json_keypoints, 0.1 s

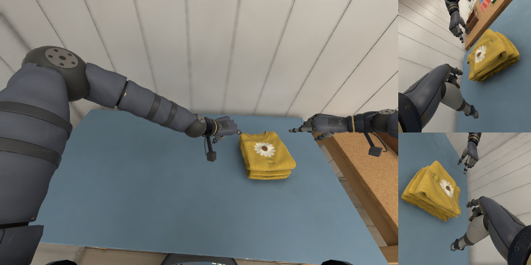R 544 -447 152, 38 15 -91, 20 95 24, 72, tips 16 -12 123, 16 105 124, 6 43 74, -10 40 66, -21 39 60. L 534 -118 149, 39 -15 -91, -22 94 -25, 72, tips 15 12 123, 15 -106 124, 6 -44 74, -10 -40 66, -21 -40 59. Base. Head 0 48. Camera 129 -1 628, 67 0 -74, 0 -100 0
{"right": {"points": [498.4, -465.7, 261.7, 535.2, -490.8, 141.3, 553.3, -403.8, 163.5], "thumb": [15.5, -12.1, 122.7], "index": [15.6, 105.3, 123.5], "middle": [6.5, 43.4, 74.4], "ring": [-9.9, 40.1, 65.9], "little": [-21.1, 38.7, 59.8]}, "left": {"points": [486.6, -100.5, 257.9, 523.8, -75.1, 137.6, 543.9, -161.5, 160.5], "thumb": [15.2, 11.9, 123.1], "index": [15.2, -105.7, 123.7], "middle": [6.0, -43.7, 74.1], "ring": [-9.8, -40.4, 66.0], "little": [-21.1, -39.6, 59.1]}, "base": [0.0, 0.0, 0.000], "head": [0.000, 0.838]}

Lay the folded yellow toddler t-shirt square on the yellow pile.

{"right": {"points": [483.4, -470.9, 276.1, 516.7, -497.9, 155.0, 539.8, -411.7, 177.0], "thumb": [15.6, -12.6, 122.3], "index": [15.7, 105.6, 123.4], "middle": [5.7, 43.5, 74.1], "ring": [-9.9, 40.1, 65.6], "little": [-20.8, 38.7, 59.9]}, "left": {"points": [473.6, -86.4, 268.8, 506.4, -59.2, 147.5, 531.0, -145.3, 169.9], "thumb": [15.1, 12.7, 123.4], "index": [15.3, -106.1, 123.8], "middle": [6.0, -43.8, 73.8], "ring": [-9.9, -40.4, 65.5], "little": [-20.8, -39.6, 59.1]}, "head": [-0.001, 0.837]}
